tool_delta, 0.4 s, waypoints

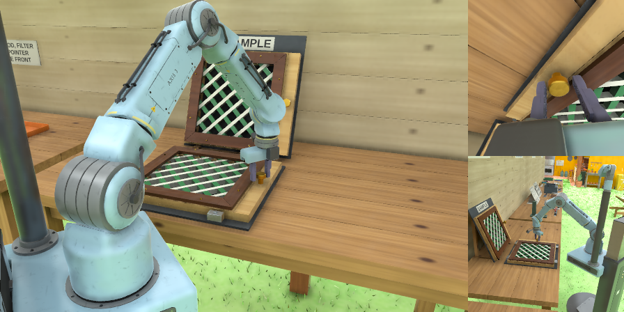R 94 464 1017, 1 100 0, -87 1 -50, 39. Base. Camera 524, 0 37 93, 100 0 0

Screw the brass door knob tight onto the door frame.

R485508500500499394500 B500500500
